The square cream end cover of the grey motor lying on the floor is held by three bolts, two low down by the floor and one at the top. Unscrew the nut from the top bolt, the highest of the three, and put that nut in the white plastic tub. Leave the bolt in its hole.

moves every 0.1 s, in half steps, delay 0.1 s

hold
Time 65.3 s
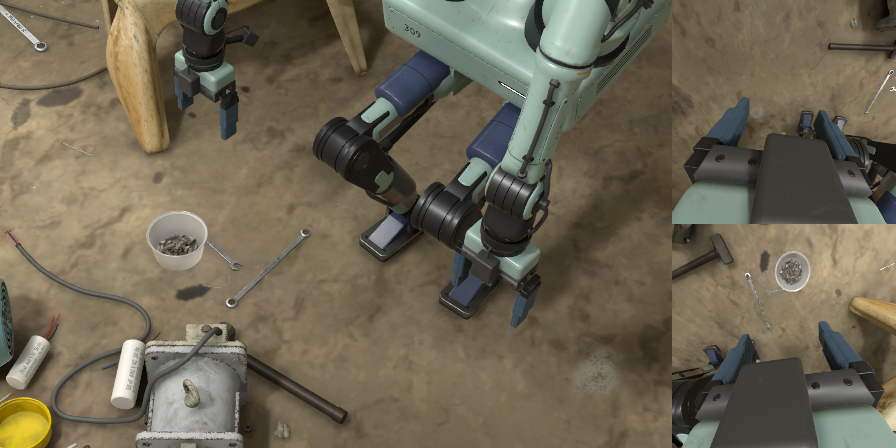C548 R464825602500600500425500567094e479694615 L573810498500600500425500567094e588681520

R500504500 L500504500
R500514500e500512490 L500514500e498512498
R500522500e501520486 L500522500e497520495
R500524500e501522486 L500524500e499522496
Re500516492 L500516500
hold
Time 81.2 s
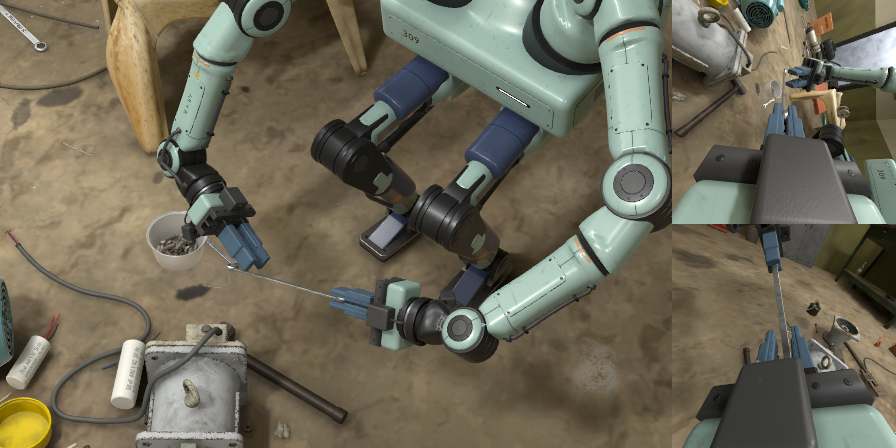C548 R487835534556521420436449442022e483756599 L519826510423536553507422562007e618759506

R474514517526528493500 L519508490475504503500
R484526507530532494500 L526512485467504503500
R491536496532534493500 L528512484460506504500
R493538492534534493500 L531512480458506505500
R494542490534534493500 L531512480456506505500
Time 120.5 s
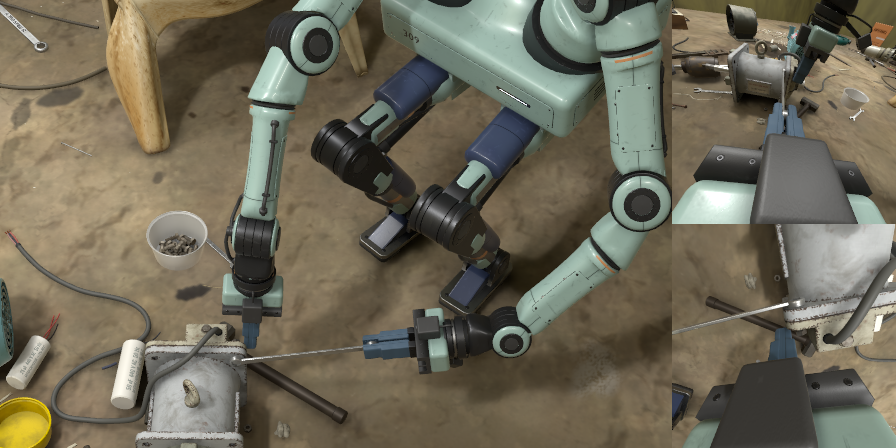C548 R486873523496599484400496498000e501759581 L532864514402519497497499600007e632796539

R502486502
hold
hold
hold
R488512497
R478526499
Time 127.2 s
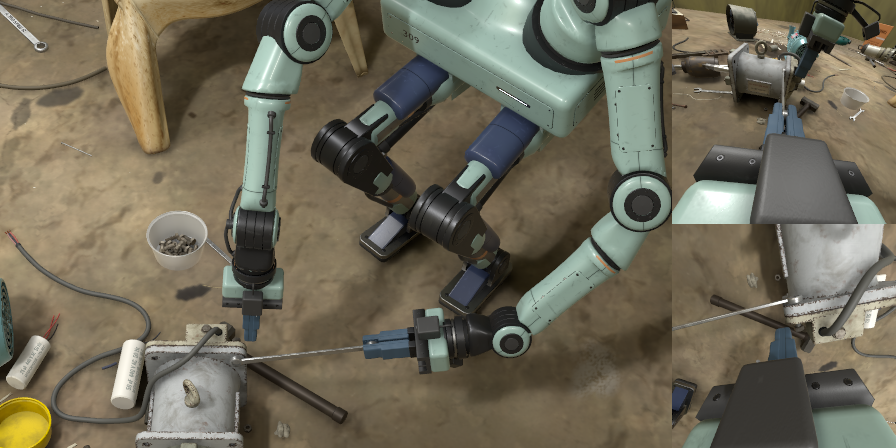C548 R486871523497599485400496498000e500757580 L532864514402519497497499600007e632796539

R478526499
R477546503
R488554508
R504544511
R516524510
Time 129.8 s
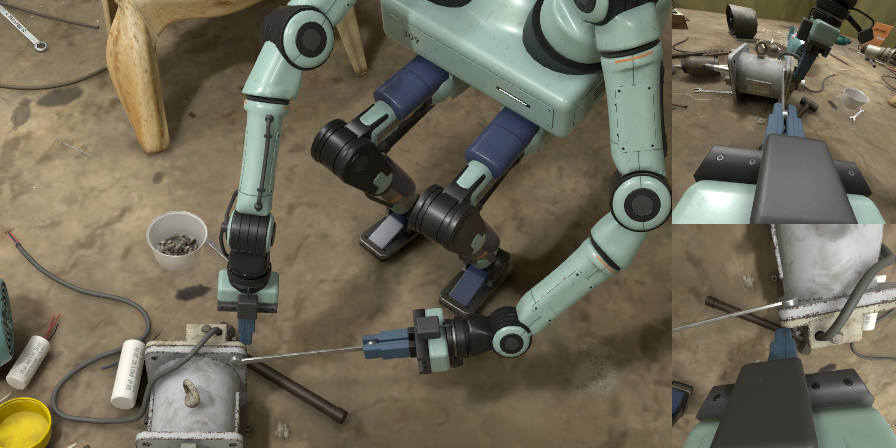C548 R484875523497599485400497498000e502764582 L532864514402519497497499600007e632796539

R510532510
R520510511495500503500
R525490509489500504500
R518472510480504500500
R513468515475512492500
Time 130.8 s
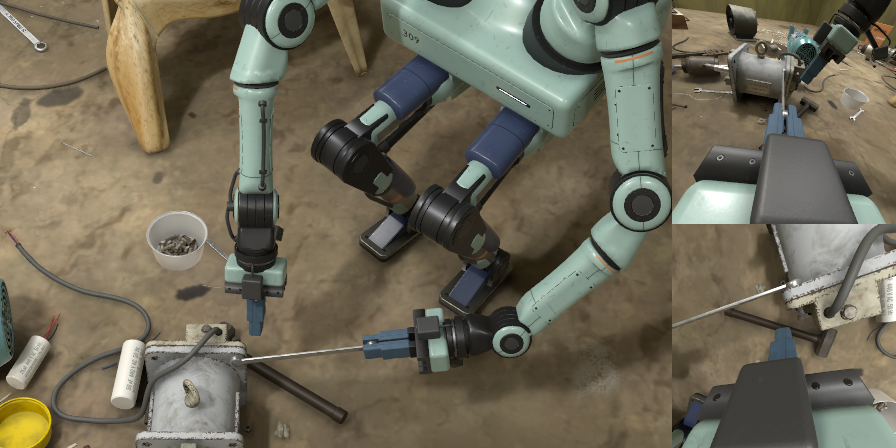C548 R488873527503593463402510515000e492754587 L532864514402519497497499600007e632796539

R502492502480534469500
R500494502480534469520
R498494502480532469500
R496494501480532471500
R496494501480532469500
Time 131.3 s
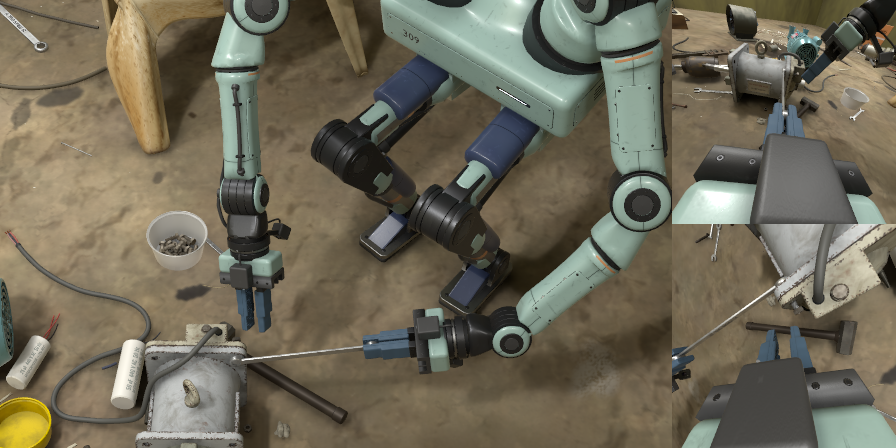C548 R489872528512585449412533534020e484762603 L532864514402519497497499600007e632796539

R496494501480534469500
R496496501480534469500
R494494501480534469500
R494496501482532469500
R491496502482532469500
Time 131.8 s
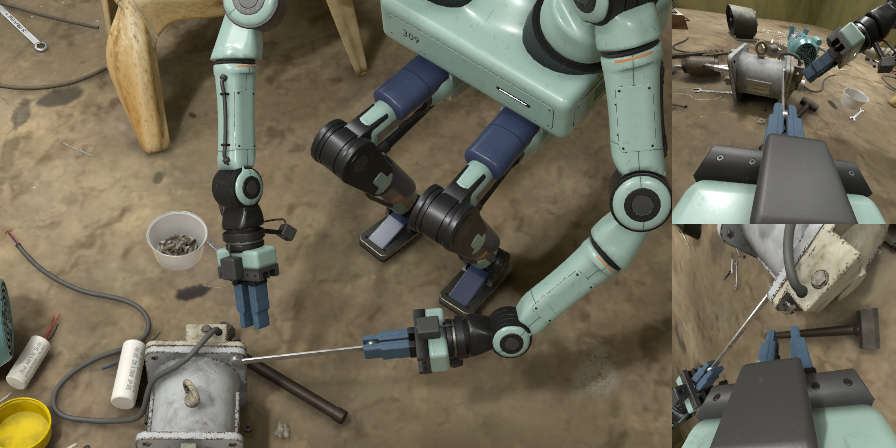C548 R488871528516574435431556547020e485774619 L532864514402519497497499600007e632796539

R493496503482532469500
R493496503480534469500
R492496500480534469500
R492496500482534469500
R492496500483532468500
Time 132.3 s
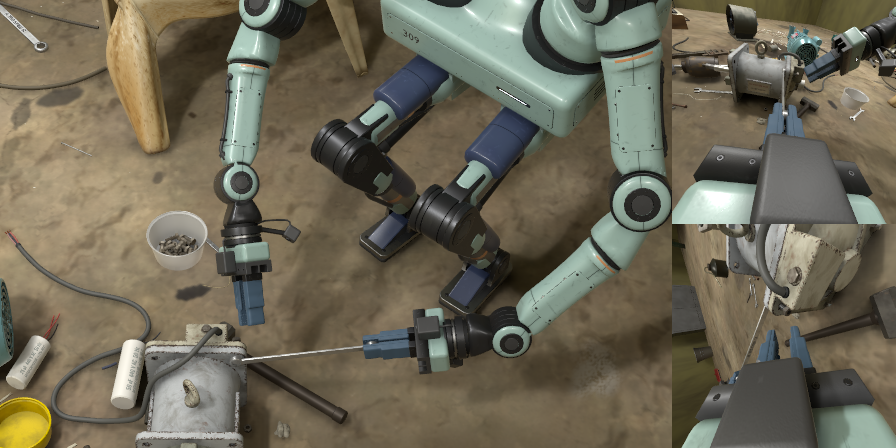C548 R486870528514562423457574551020e492786630 L532864514402519497497499600007e632796539

R492496500483532468500
R491498502483532468500
R492498500483534468500e538532514
R492500500483534468500e523518507
R492500498483532468500e513508499
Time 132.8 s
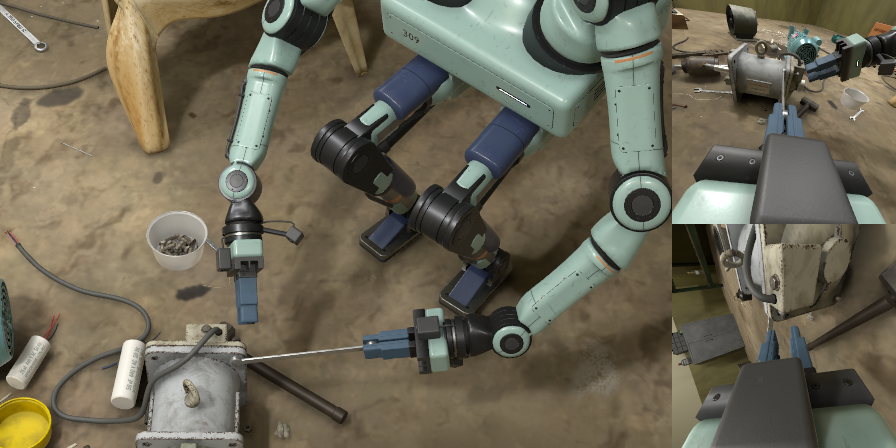C548 R485869528508549413487587548020e501794634 L532864514402519497497499600007e632796539

R490502500485532466500e508504493
R491504494485530464500e506502483
R490508488488526463500e505500468
R494514480492520463500e504498452
R495516478495512468500e505494442
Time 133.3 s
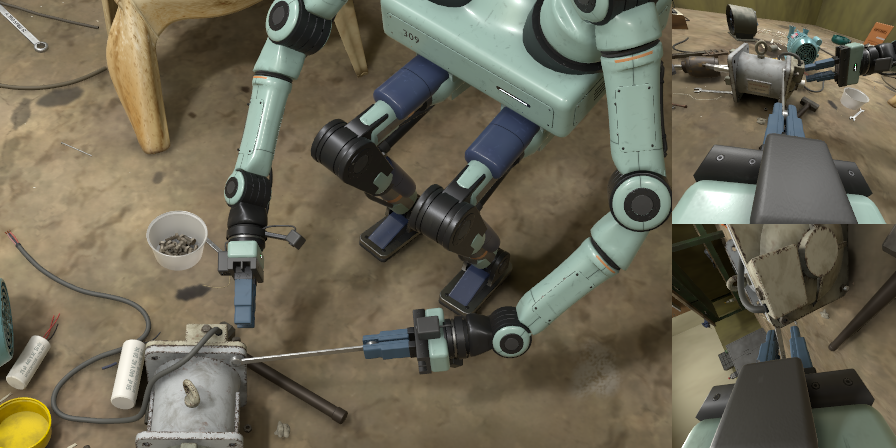C548 R483871527502540408517590540020e502794630 L532864514402519497497499600007e632796539

R496512481499506477500e503492447
R497506487
hold
hold
hold
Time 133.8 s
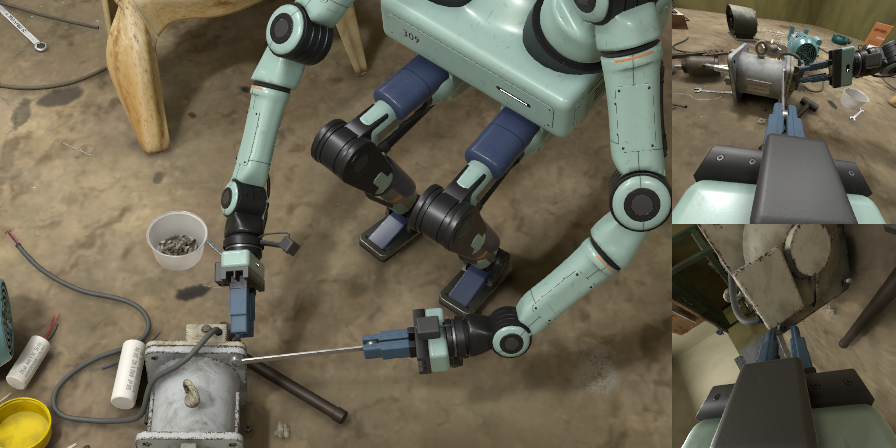C548 R483872524503539408527588539020e502793623 L532864514402519497497499600007e632796539

hold
R501502494
R501504488
R501506484
R500508484
R501506488
hold
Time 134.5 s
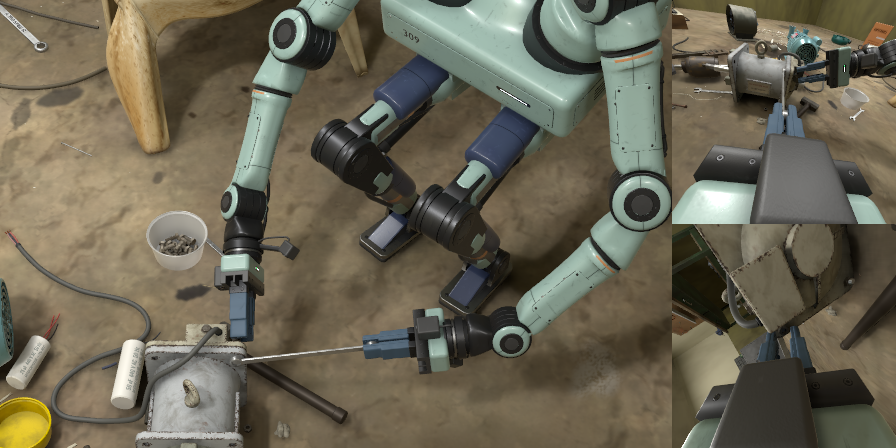C548 R483873522503539408527588539020e504793618 L532864514402519497497499600007e632796539

hold
R498500500500500500480
hold
R500500500
hold
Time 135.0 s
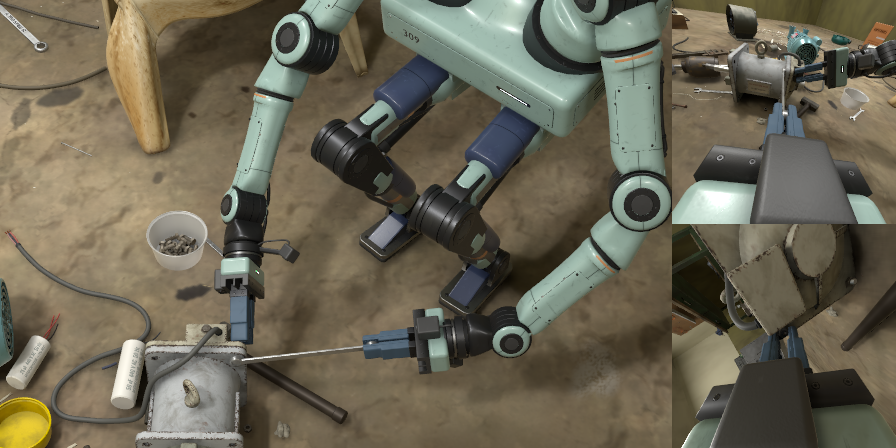C548 R483873521504539408527588539015e505793617 L532864514402519497497499600007e632796539

R500500500500500502500
R500500500499500514500e494500507
R500502500497500530500e497502512
R500504502499500543500e495502515
R500504502498500547500e501504513
R500504502499500549500e500502508
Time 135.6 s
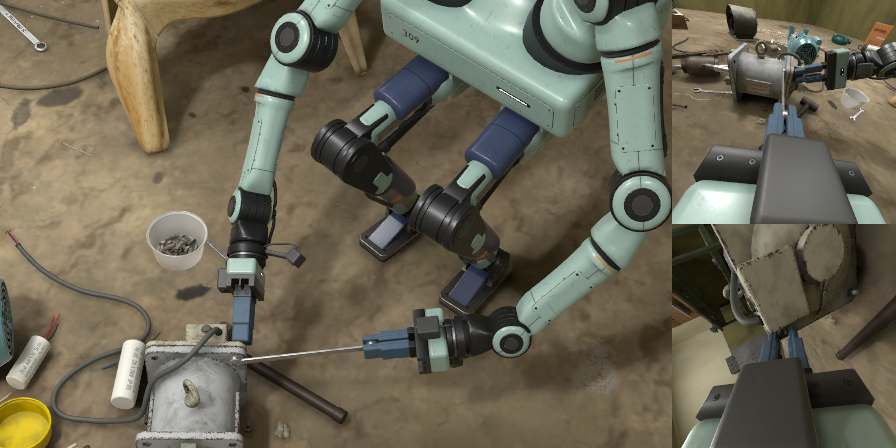C548 R483874521496538408510592538015e504794619 L532864514402519497497499600007e632796539

R502504502499500549500e503502503
R502504502499500551500e505502495
R500504502499500551500e507502487
R500504502499500551500e511500480
R499504504499500551500e512500474
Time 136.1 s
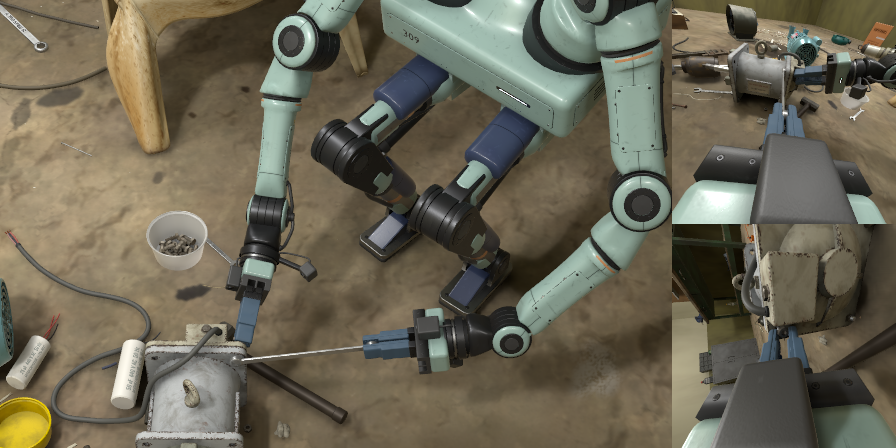C548 R483875521482533407475590537015e505794618 L532864514402519497497499600007e632796539

R499506504501500551500e518498465
R497504505499500549500e521498460
R497502505501498535500
hold
R499500506500500508500
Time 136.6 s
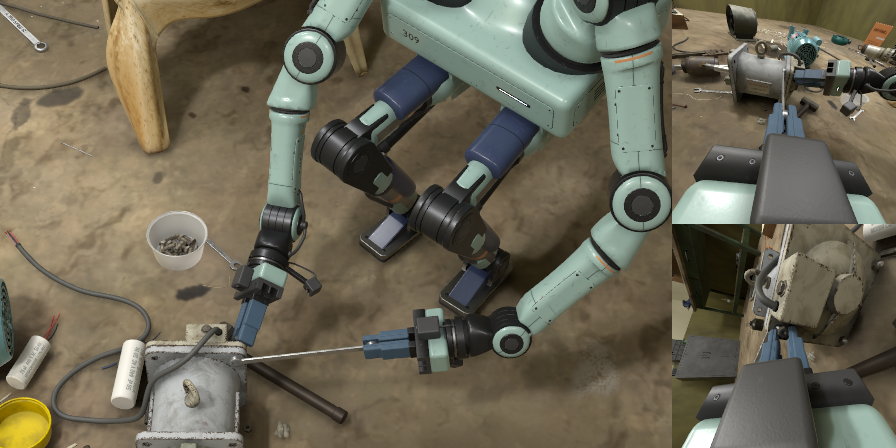C548 R482875521475528407454581537015e509794611 L532864514402519497497499600007e632796539

hold
hold
R499500504500500500500
L498492502501504496500
L494478501501504488500
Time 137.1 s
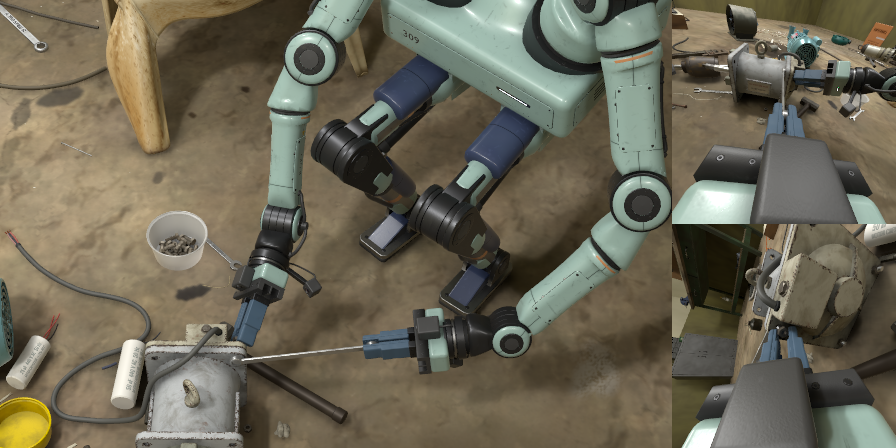C548 R482875521474527407453580537015e509794611 L532864514402519497497499600007e633796539

L488458499501504478500
L479438502501502466500
R502500502 L473422502501502457500
L465414502502502453500
L458414503502504453500
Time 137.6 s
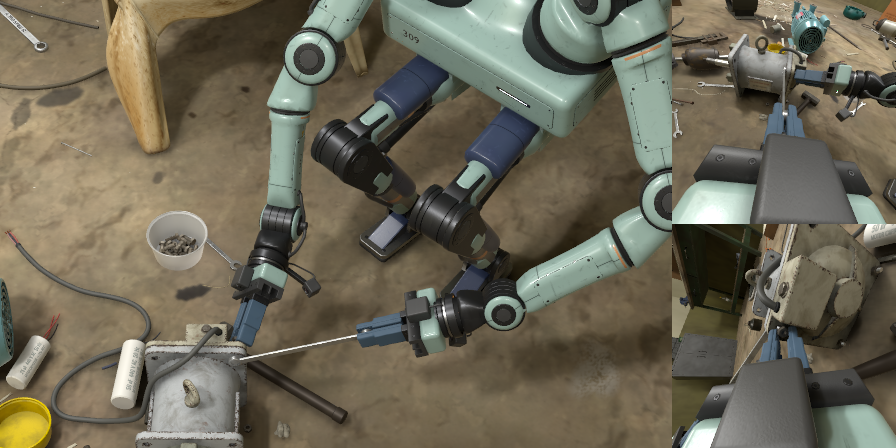C548 R482875521474527407453580537015e509794611 L529853514410543497497500600007e641783527

L452418504502504453500
L446420503502504453500e410372388
L440424503504504452500e380360396
L434430502504504452500e352348410
L428434503504502452500
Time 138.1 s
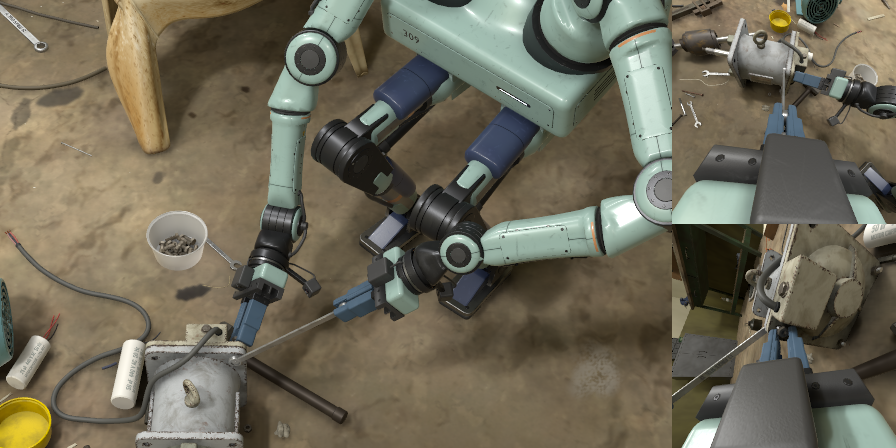C548 R482875521474527408453580537015e509794611 L519838514430572498497500600007e624758506

R502500502 L422438501502502451500
L418442500502502451500e313354494
L413448497502500451500e323384521
R501500504 L406454498502500451500e340430541
L410462501503500458500
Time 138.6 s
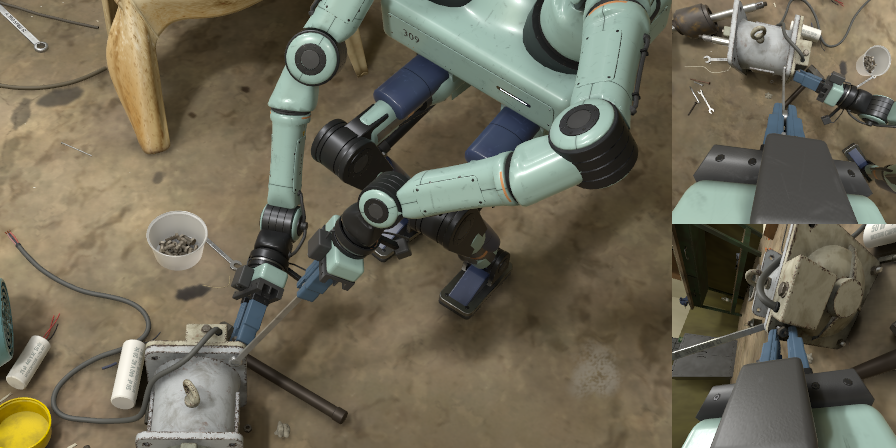C548 R482875521474528408453580537015e509794611 L502826513464593499497501600007e588731504

L421472503503500466500
L444482504503500476500
L464490504
hold
R501500504
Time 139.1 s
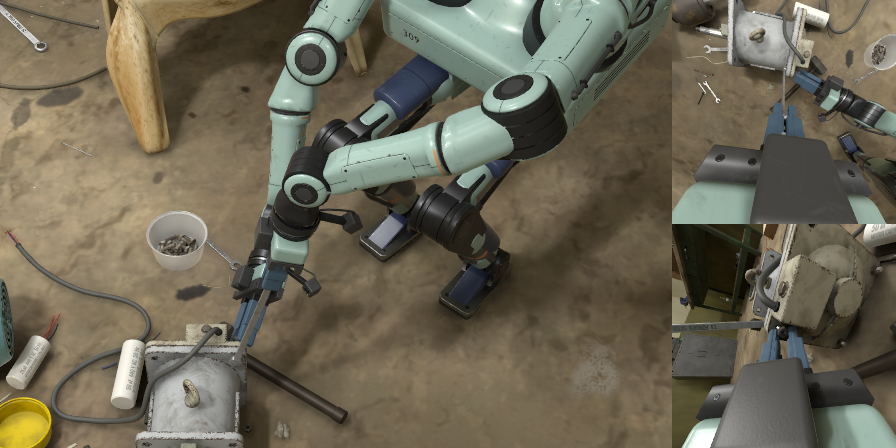C548 R482875521474528407453580537015e509794611 L494823513479598498497501600007e573731511

hold
hold
R501500504500500500510
R501500504500500500505
R501500504
hold
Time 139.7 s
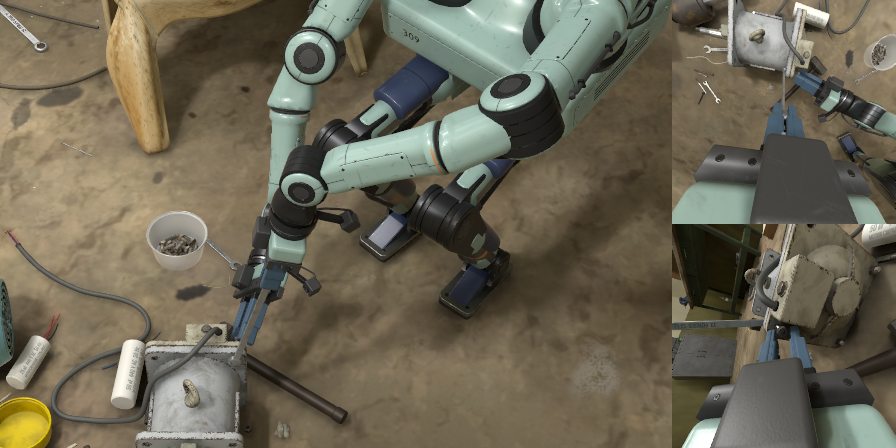C548 R482875522474528408453580537020e509794612 L494823513479598498497501600007e573731511

R500500498499500494500 L502502502504500509500
R500498498500500484500 L514506503503500515500
R501498496499500475500 L534512501502500527500
R501498496501500469500 L555522502502502537500
R503498497501500467500 L571530501502502546500
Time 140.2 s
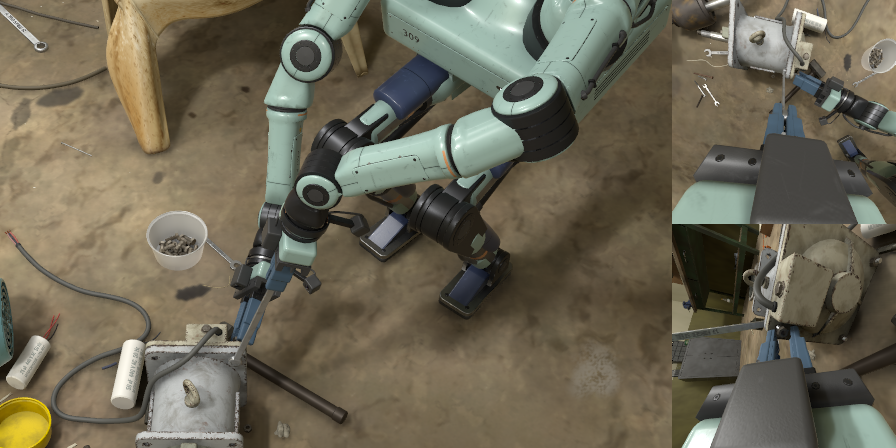C548 R483875521477530407462585537020e506792612 L498824513468595498497501600007e580729507

R500498498501500467500 L579540505502502548500e630534459
R502498500501500467500 L580546507502502546500e648580469
R500498500501500467500 L576552510502502548500e663620487
R502498500501500466500 L572556510504502548500e672642511
R500498500501500466500 L568560507504502548500
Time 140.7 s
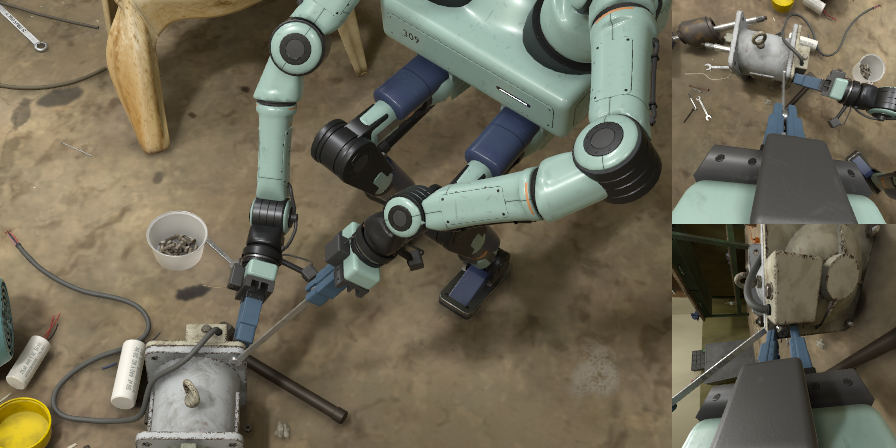C548 R483874521484535408482591538020e502789612 L513833514438578498497501600007e611746502

R500498498501500466500 L564564506502502548500
R500498498501500467500 L558568505502502548500
R500498500501500467500 L554572504501502549500
R500498500501500467500 L550576505501502549500
R500496500499500467500 L546580504500502547500
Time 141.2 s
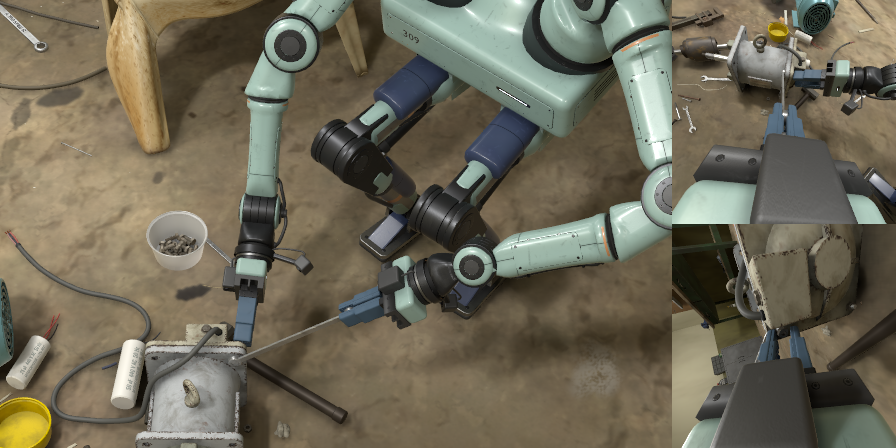C548 R483874521493538408504592538020e499787611 L525846514415553498497499600007e638775519

R500496500499500467500 L540584505500502547500
R500498500501500467500 L534580505499502543500
R500498500501500466500 L527570506498502536500
R500498498500500471500 L519552506499502524500
R500498500
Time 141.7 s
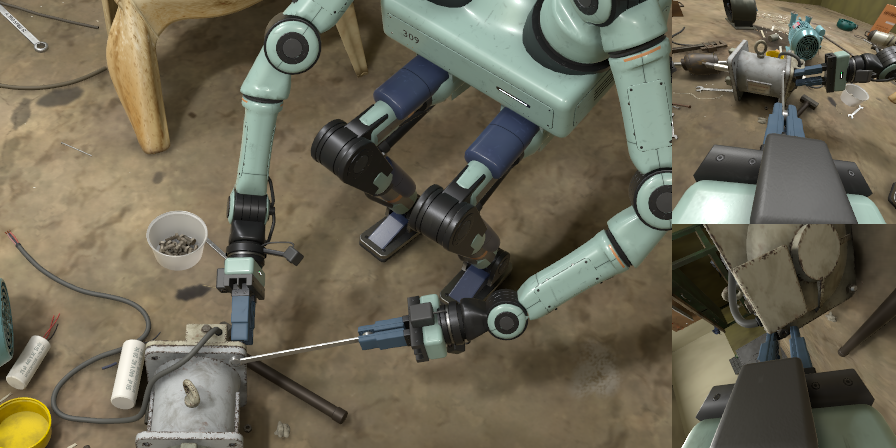C548 R483873521502539408525589538020e500786608 L531860514404526498497499600007e638793538

L505516505501502506500
hold
R500500500500500498480
hold
L500504502
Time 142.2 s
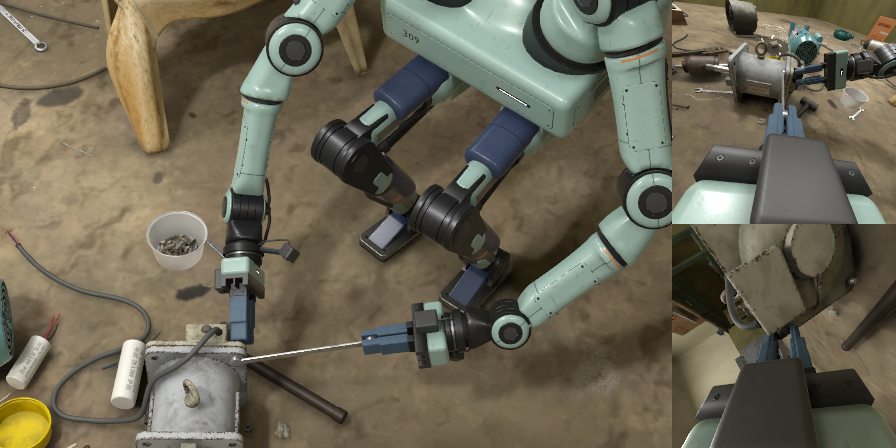C548 R483873521503539408528588538020e500786608 L532861514403523497497499600007e636795540

hold
hold
hold
R500500500501500506500 L498496502501502494500
R500500500500500516500 L493482503501502486500
R500502500499500524500 L487462501501504476500
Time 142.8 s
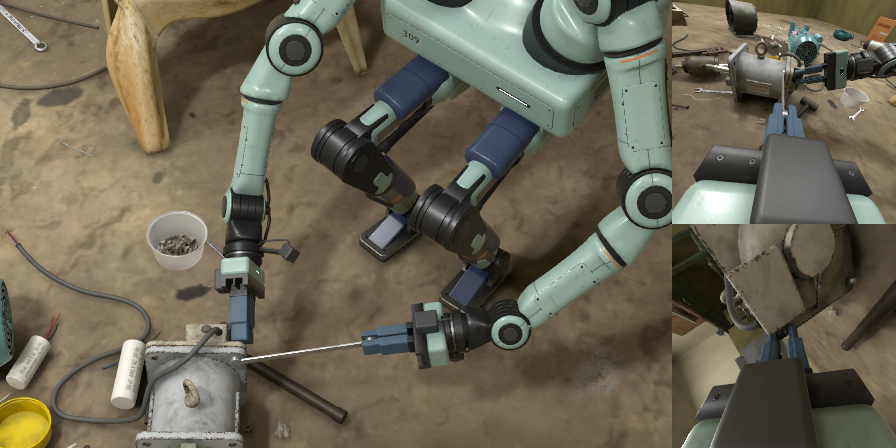C548 R483873521503539408527588538015e499786608 L532861514403524497497499600007e637794539

R500502502499500531500 L479442502502504464500
R500502502499500533500 L471428502503504458500
R500502502499500534500 L463422502502504453500
R500504502499498533500 L456422503502504453500
R500504500499498533500 L452422504502504453500e418366378
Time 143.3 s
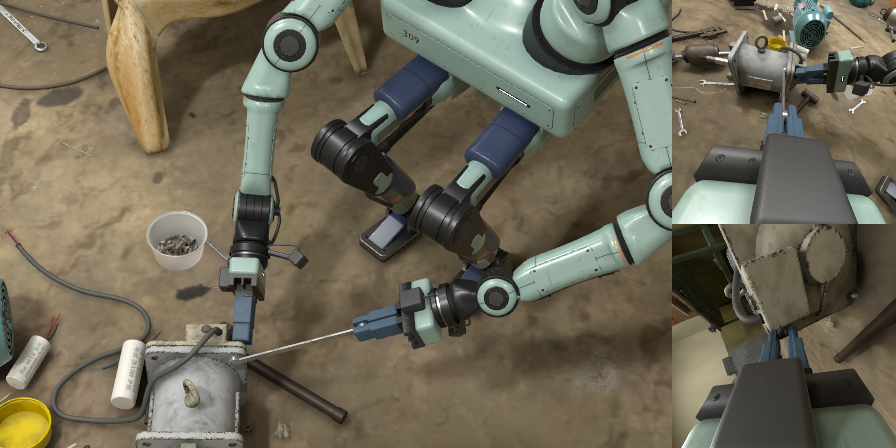C548 R483874521493538408505593537015e499787611 L526848514415553497497500600007e639776520

R500504500501500533500 L446426503504504456500e389356390
R500504502501500533500 L440430503504504454500e361346406
R500502502501500533500 L436436502504502454500e334336427
R500502502499500533500 L430438503504502454500e313328455
R500502502499500533500 L426444502504502456500e304330488
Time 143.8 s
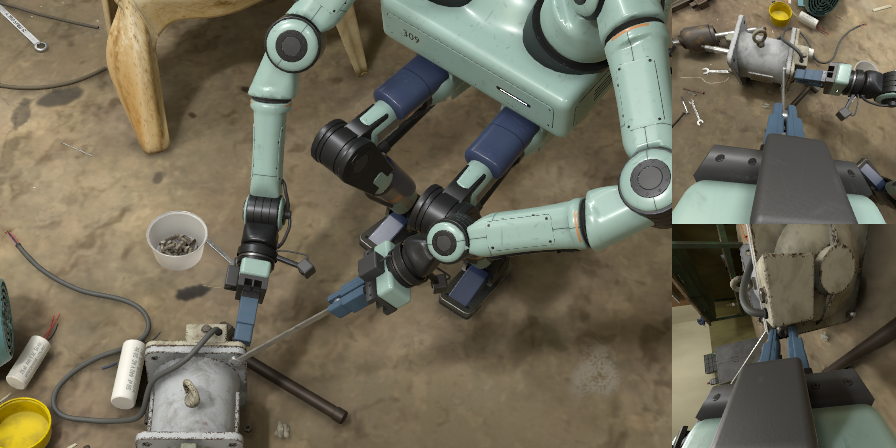C548 R483874521486536408486592538015e501789612 L517836514435576498497500600007e612746502

R500502502499500533500e515510497 L422448499503502458500e312346518
R500502502499500533500 L417452496503500458500e334388539
R500502502499500533500 L411456495503500458500e361446547
R499502504499498533500 L412462499503500460500e387492547
R499502504499500533500 L423472504503502466500e411518542
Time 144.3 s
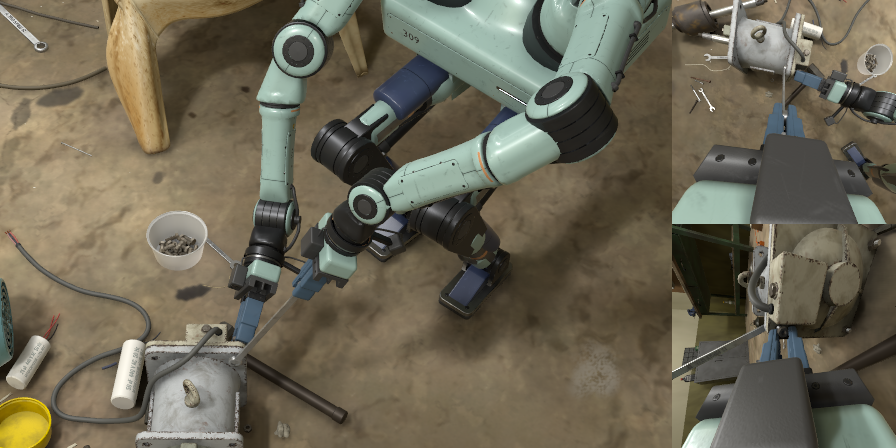C548 R482875521478531407466586537015e505792612 L502826513464593499497500600007e580725507

R499502504499500531500 L441482506503502476500
L462490506
L478496505503500497500
R501500504
hold
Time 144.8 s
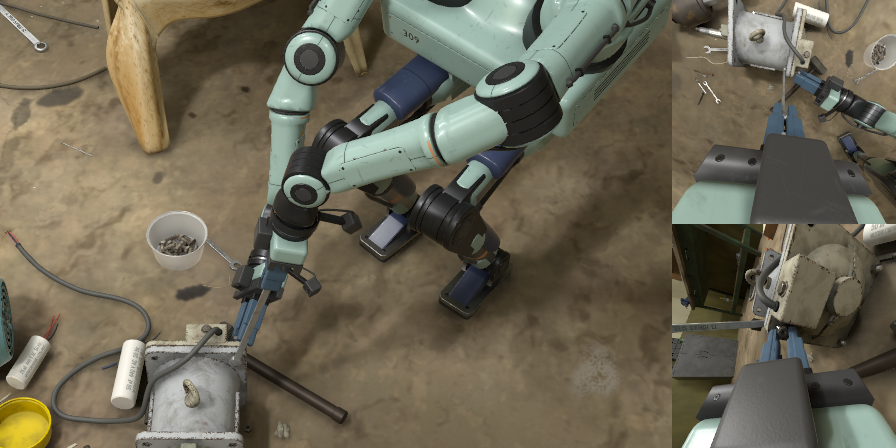C548 R482875521474527407453580537015e509794611 L494823513479598499497501600007e571727512

hold
R501500504500500500510
R501500504500500500505
L495500503
R500498498500500492500 L505502503504502511500
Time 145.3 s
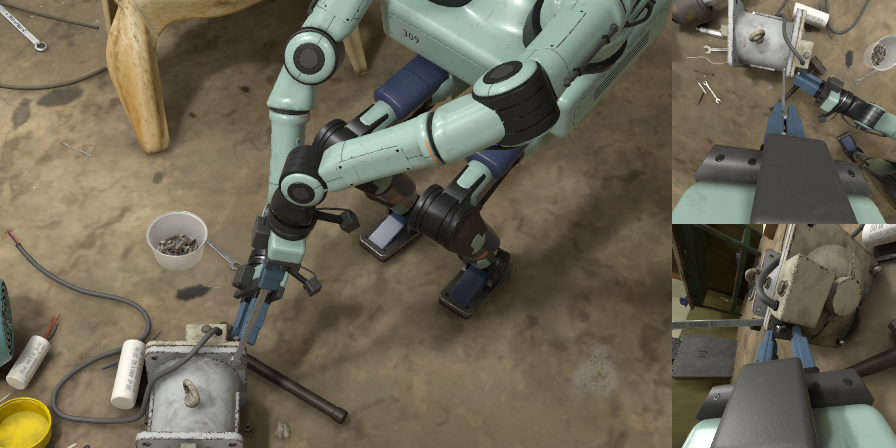C548 R482875522474528408453580537020e508793611 L494823513479598498497501600007e570727512

R500498498500500482500 L518506502502502517500
R501498496500500473500 L538516502502500529500
R501498496501500469500 L557522500502500537500
R501498496501500467500 L571532503503500544500e595498457
R500498498501500467500 L574538506503502544500e619538454
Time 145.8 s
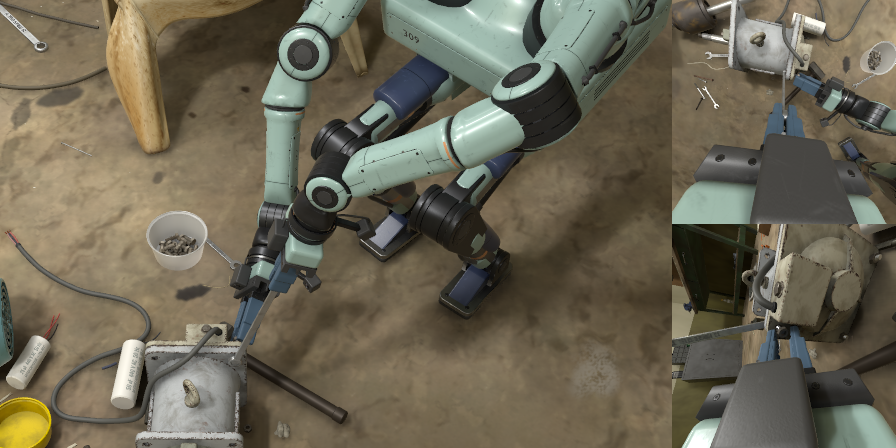C548 R483875521478531408465586537020e505791612 L500825513463593498497501600007e582724507

R500498500501500467500 L574544510503502542500e644586458
R502498500501500467500 L571548512503502544500
R500498500501500467500 L568552509503502544500
R502498500501500467500 L564556506502502546500
R500498500501500467500 L560558505502502546500
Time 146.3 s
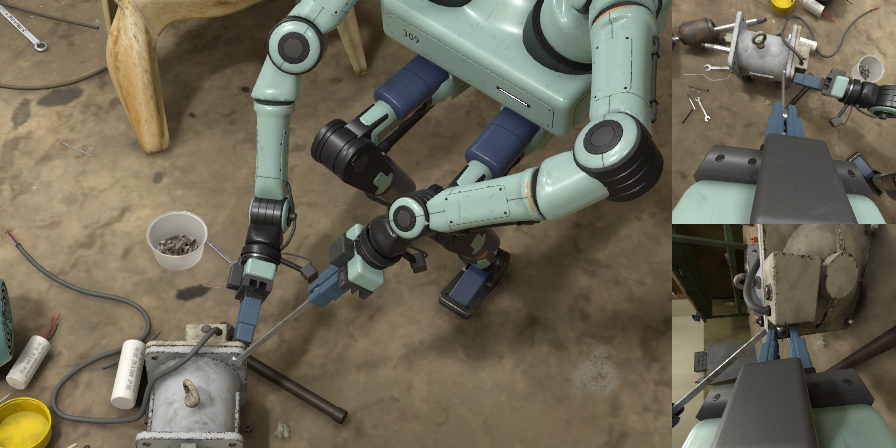C548 R483874521486536408487592538020e501788612 L515835514434575498497500600007e614748502

R500496500499500467500 L558562505502502546500
R500498500499500465500 L554566504502502546500
R500498500501500467500 L550572505502502548500
R500498498501498467500 L546576504500502547500
R500498498501500467500 L542578505500502547500
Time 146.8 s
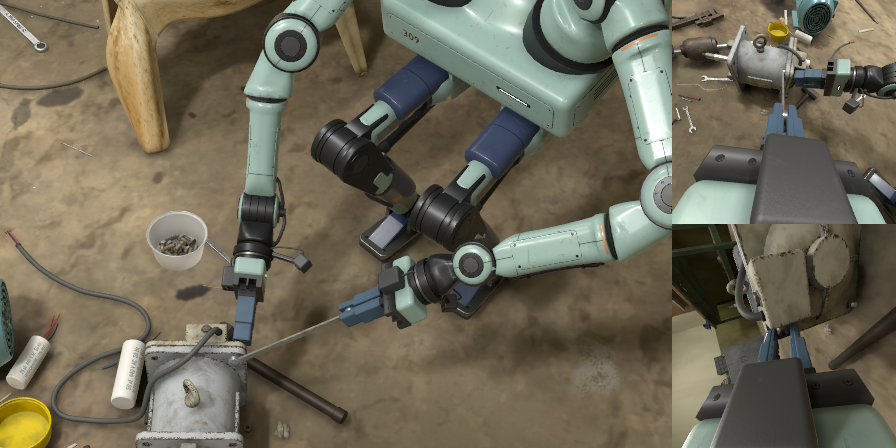C548 R483874521494538408506592538020e499786610 L525846514415553498497499600007e639777521

R500498500501500466500 L536574506499502541500e508596602
R500496500501500466500 L527564506499502533500
R500496500500500471500 L517546506499502522500
L509526504
L505514503501502504500
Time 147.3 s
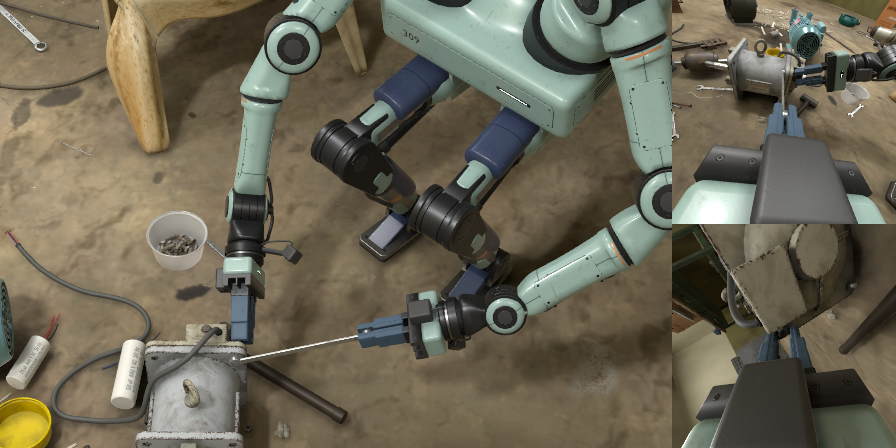C548 R483873521503539408526589538020e500785608 L531858514405530498497500600007e639792537

R500500500500500498481
L502504502
hold
hold
hold
R500502500500500508500 L498494502501502494500
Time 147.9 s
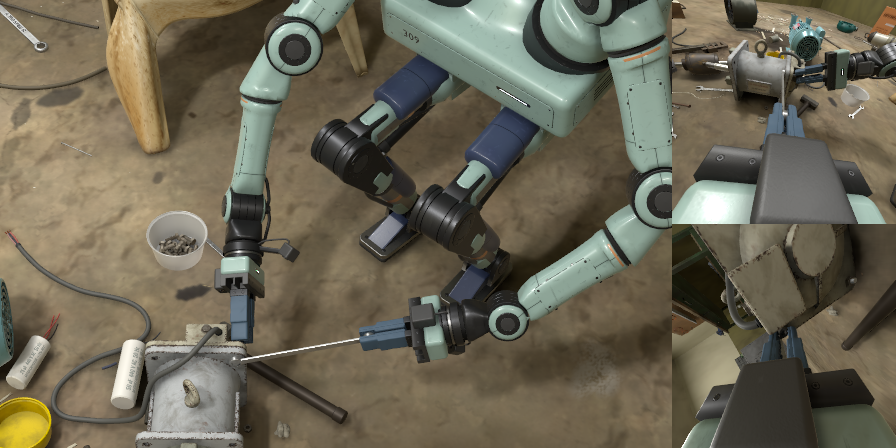C548 R483873521503539408528588538013e500785608 L531859514404528497497499600007e639793538

R500502500500500518500 L494480501501502486500
R500504502500500529500 L484458500502504474500
R500504502499500534500 L473438500502504464500
R500504502500500537500 L463424502504504456500
R500504502500500537500 L454420502502504451500
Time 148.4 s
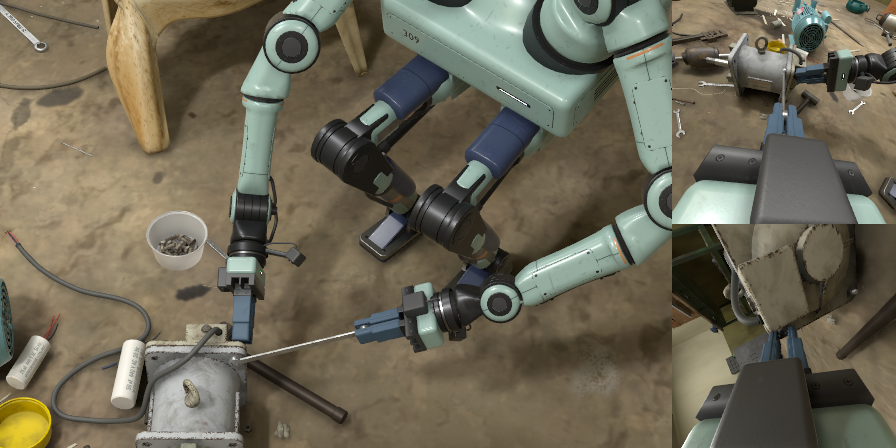C548 R483874521496538408511592537013e499786610 L528851514411546497497500600007e641781525

R500504502500500537500 L448420503502504451500
R502504502500500537500 L442424504502504451500e377338381
R502504502500500537500 L436428504504502452500e345330405
R500504502500500537500 L430432503504502452500e316320433
R500504502500498537500 L428438503504502454500e307320466
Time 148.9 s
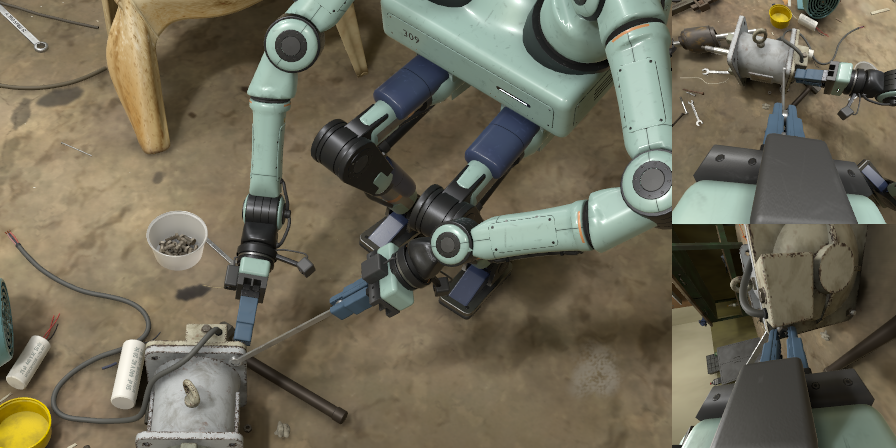C548 R483874522486536408488592537013e501788612 L517836514434575498497500600007e616750503

R500504502501498535500 L426446502504502456500e303328502
R500504502501498531500 L427450498503502460500e313350533
R502504502500500529500 L425456496502500464500e342388547
R501504504500500527500 L423460495503500466500e381444546
R501504504500500529500 L426466500503500470500e411484540
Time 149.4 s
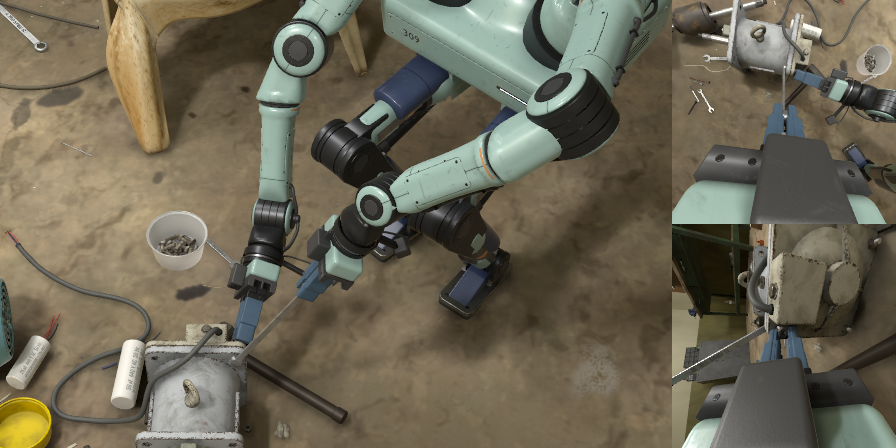C548 R482875522479531407466587537013e505791612 L503826513462593499497500600007e582722507

R501504504501500531500 L434474502504500472500
R499502504499500531500 L445480506503502478500
L462488506
hold
R499502504501500504500
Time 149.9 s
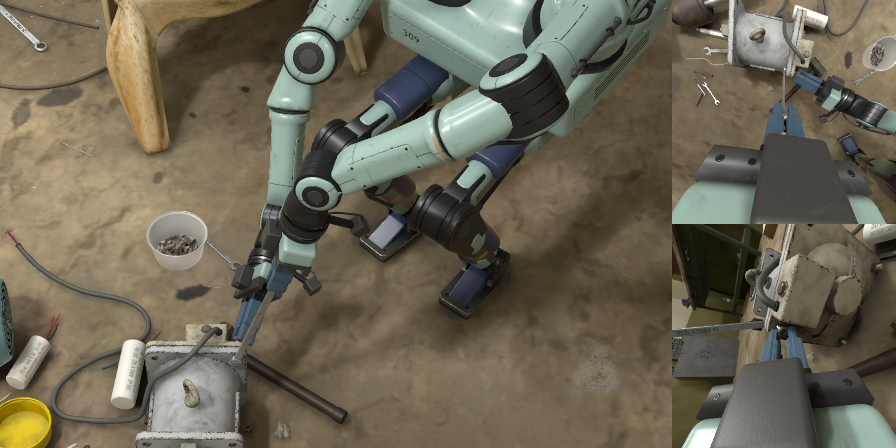C548 R482875522474527407453580537013e509794611 L496824513476597499497501600007e572724512

hold
hold
R501502504501500504500 L479496504503500497500
R501500506500500508500e499502496 L465492502504500491500
R501502506500500510500e502500492 L458490503503500486500e462536522
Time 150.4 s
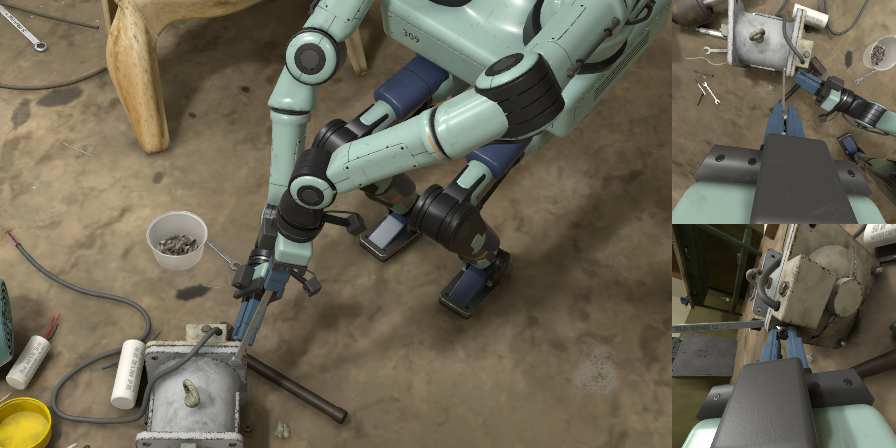C548 R482875522474527407451579537013e509794611 L494823513479598499497501600007e569725513

R501502506500500510500 L461494510505502489500e476560515
R501502506500500508500 L467496509504502491500e494594507
R500502508501500506500 L479496504503500495500e508594500
L488498499
L495500497
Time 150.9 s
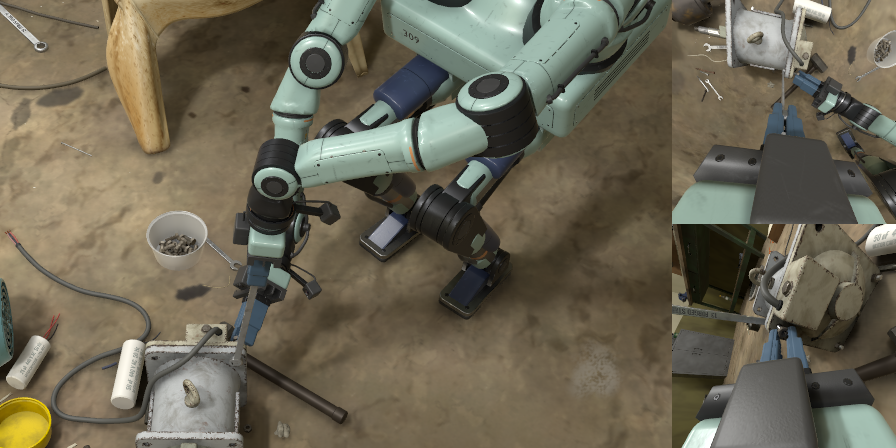C548 R483875523472526407447576537013e510794610 L489822514487599498498501600007e567738516

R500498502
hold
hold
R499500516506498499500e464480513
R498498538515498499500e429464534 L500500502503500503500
